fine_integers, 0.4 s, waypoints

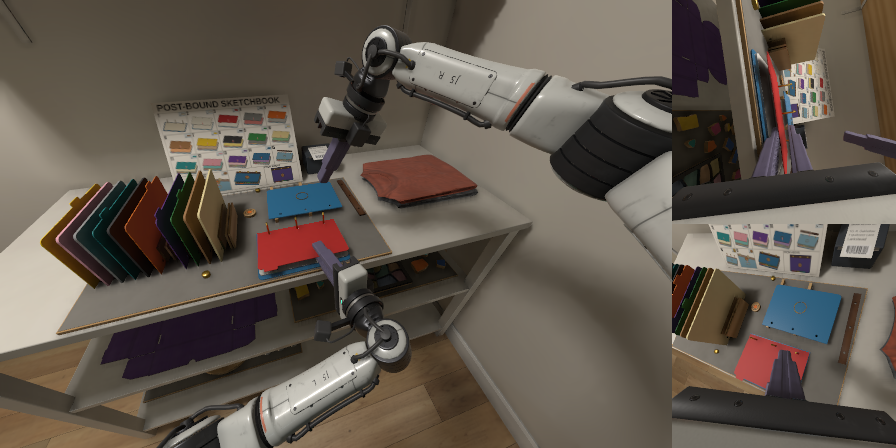R 626 -11 177, 20 40 -89, 37 -87 -31, 0. L 518 8 38, 90 41 -13, 13 3 99, 16. Base. Camera 154 -6 438, 75 -5 -66, -7 -100 0
62551,-1123,17685,-27012,-4768,-3865,0,51762,814,3825,10774,16221,14495,1571,0,0,0

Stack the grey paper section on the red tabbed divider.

62548,-1130,17678,-27012,-4767,-3863,19,50835,390,3919,10776,16228,14491,1638,-25,9,4
